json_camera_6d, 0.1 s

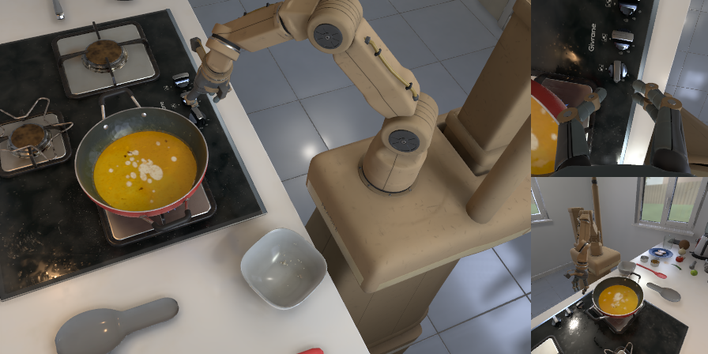R -131 -169 1144, -27 31 91, 82 -43 39, 33, tips 0 -24 122, 10 23 123, -10 23 123. Camera 948, 6 -57 -82
{"arm": {"position": [-0.131, -0.169, 1.144], "rotation": [-0.507, -0.851, 0.139, 0.819, -0.425, 0.386], "gripper": 0.033, "thumb": [0.000, -0.024, 0.122], "index": [0.010, 0.023, 0.123], "middle": [-0.010, 0.023, 0.123]}}

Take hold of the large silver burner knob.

{"arm": {"position": [-0.146, -0.166, 1.159], "rotation": [-0.462, -0.873, 0.156, 0.842, -0.376, 0.387], "gripper": 0.034, "thumb": [0.000, -0.025, 0.122], "index": [0.010, 0.024, 0.123], "middle": [-0.010, 0.024, 0.123]}}
